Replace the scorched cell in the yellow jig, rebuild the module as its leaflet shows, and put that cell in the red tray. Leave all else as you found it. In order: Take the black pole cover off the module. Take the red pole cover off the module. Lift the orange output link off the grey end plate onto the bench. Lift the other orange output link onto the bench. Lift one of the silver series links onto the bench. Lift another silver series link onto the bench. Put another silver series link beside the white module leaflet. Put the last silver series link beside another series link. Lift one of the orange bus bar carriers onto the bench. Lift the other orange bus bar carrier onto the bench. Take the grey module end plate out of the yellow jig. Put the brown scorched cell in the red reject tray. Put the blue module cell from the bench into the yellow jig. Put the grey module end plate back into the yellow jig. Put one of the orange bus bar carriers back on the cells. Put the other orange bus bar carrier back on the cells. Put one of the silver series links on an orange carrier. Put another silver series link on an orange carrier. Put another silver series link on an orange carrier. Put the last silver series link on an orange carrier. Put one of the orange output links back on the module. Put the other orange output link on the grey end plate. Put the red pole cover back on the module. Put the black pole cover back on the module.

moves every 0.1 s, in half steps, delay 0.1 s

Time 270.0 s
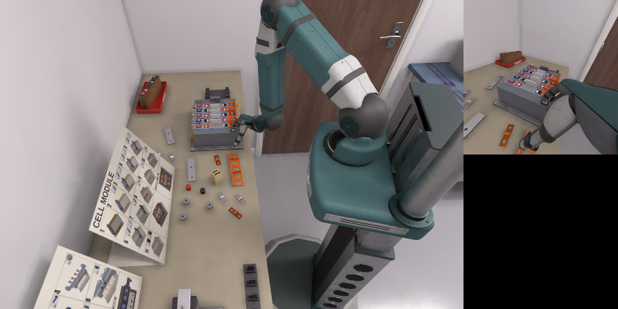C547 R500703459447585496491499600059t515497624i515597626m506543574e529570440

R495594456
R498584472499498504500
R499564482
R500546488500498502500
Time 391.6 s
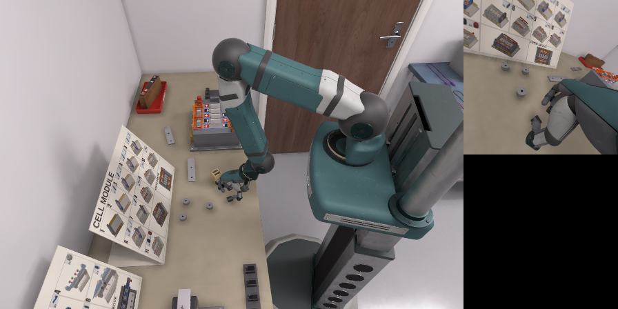C547 R495725402488596476423506563025t516519608i516574609m506544574e499591408

R509512509489526522500t501503499m500500501
R509512509489526522500
R509512509489524522500t500499500m500500501
R509512509487524522500t500504498i501495498m500500498
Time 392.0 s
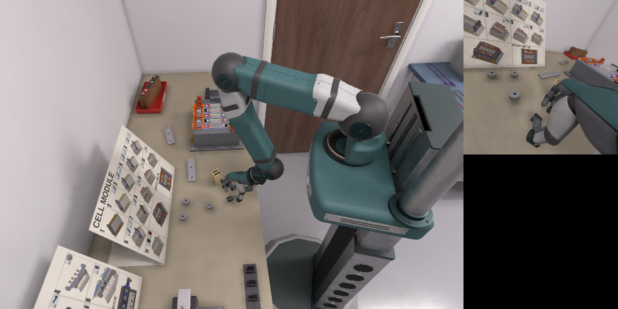C547 R496727403471592473434501575019t517523606i517570607m506544574e498599411

R511512508487524522500t500501500i500500501m500500499
R511512508487524524500t500502500i500498500
R509514507487522524500t500499501i499502501m500500501
R509512507489518520500i500502500
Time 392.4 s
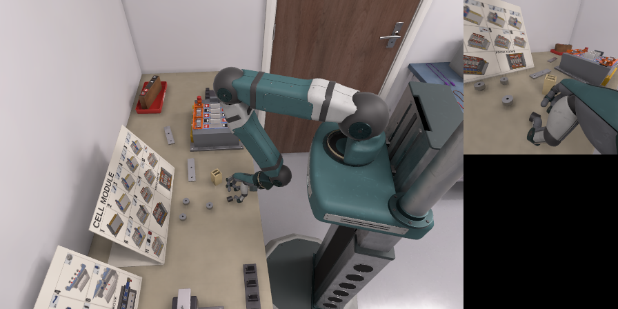C547 R497729405449581472450499587016t517525606i517568607m506544573e499615414

R507508505490514516500
R505506503492510511500
R503506504495508509500
hold
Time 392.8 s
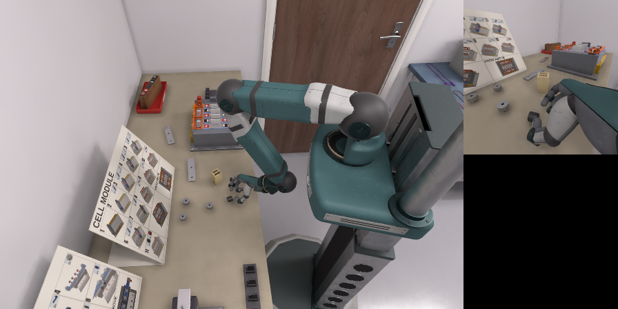C547 R498731405439574472458500591017t517525606i517570608m506544574e499620415

hold
R500500500500500500500
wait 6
R489508496500496500500
R480516491500494498500
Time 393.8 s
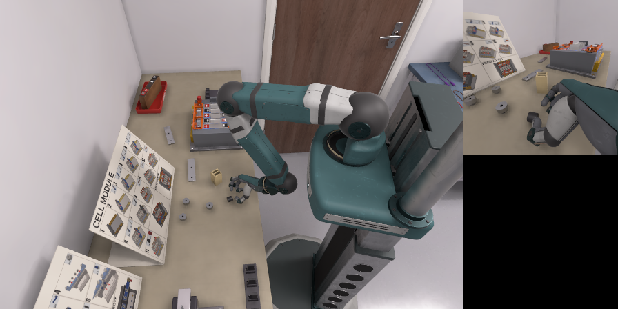C547 R498731406436572472460500592018t517525606i517570608m506544574e500622415

R480522491500494498500
R485522492502494500500
R491518495
R498512498
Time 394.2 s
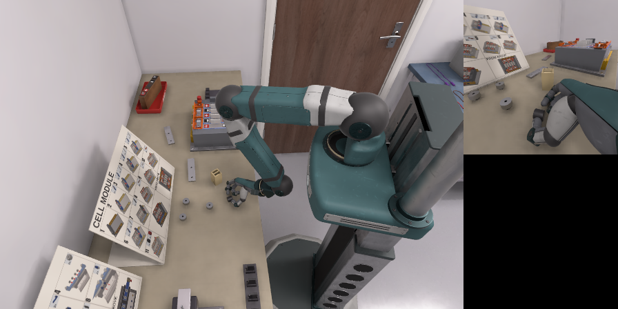C547 R494735404438573470456500590018t517525606i517570608m506544574e499624412

R500506502
hold
hold
R500500500
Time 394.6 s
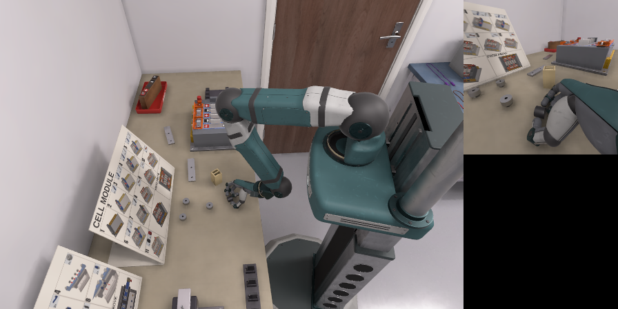C547 R494737404438573470455499590018t517525606i517570608m506544574e499625412

Rt501505500i500495500
hold
Ri501495500
Ri500495500
Rt500501500i501495500
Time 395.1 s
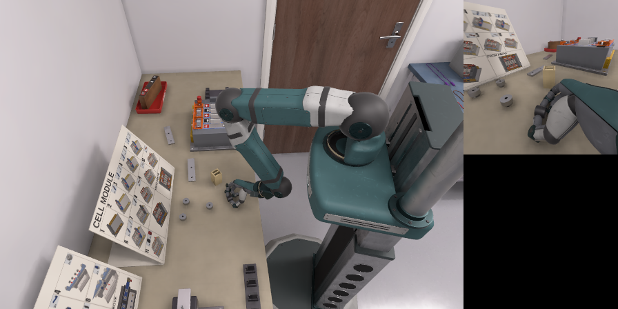C547 R494737404438573470455499590010t518529606i518565608m506544574e499625412

Rt500502500i501495500
Rt500499499i500499499
Rt500500499i500499499m500500498
Rm500500497
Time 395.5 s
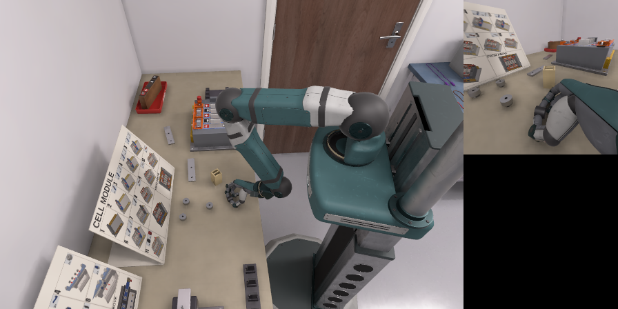C547 R494737404438573470455499590009t517529606i518562608m506544574e499625412

Rt500503499i500498499m500500497
Rm500500497
Rm500500497
R500498500t500501500
R500494500
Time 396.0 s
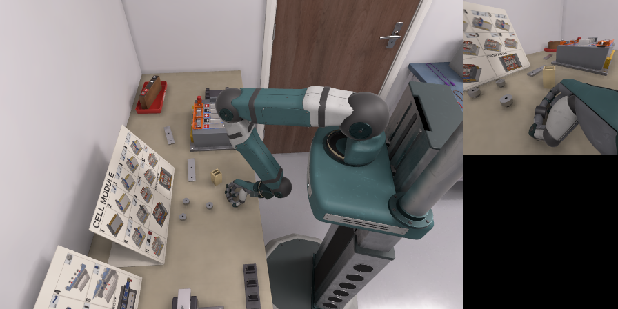C547 R494737404438573470455499590007t517531606i518562607m506544569e499625412

R500488500
R500482500
R500478500
R500478500
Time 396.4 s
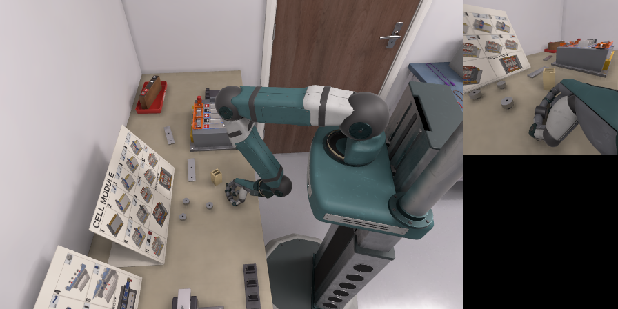C547 R494734404438573470455499589007t517531606i518562607m506544568e499623412

R500478500
R500482500
R500488500
hold
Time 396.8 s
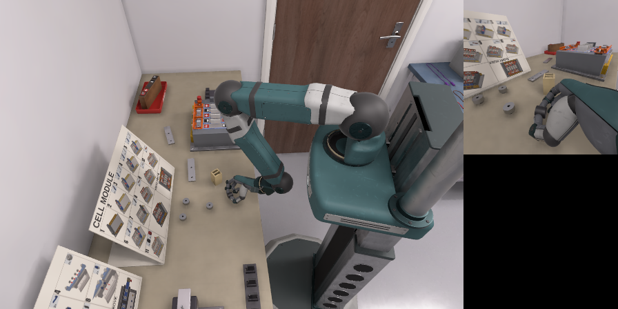C547 R494730404438573470455499590007t517531606i518562607m506544568e498619412

hold
hold
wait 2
R504496512509496495500
R507494523521492489500
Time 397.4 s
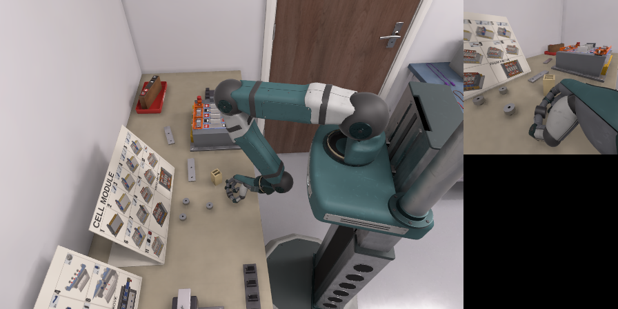C547 R494729404438573470455499590007t517531606i518562607m506544568e498618412

R508492529527488488500
R509492533528488488500
R511494533530488485500
R511494533530486485500
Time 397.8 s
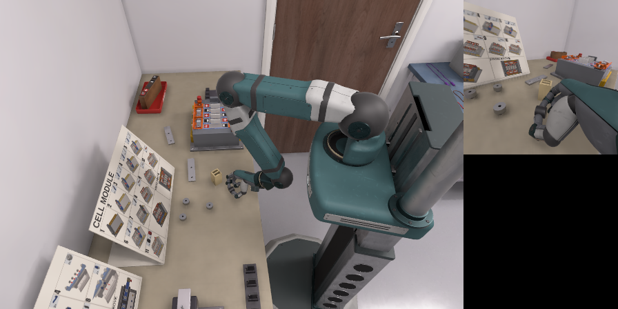C547 R496728410447582479448488585007t517531606i518562607m506544568e500614417

R511494533528486484500
R511494533528486484500
R509492533528486484500
R511492531528486484500
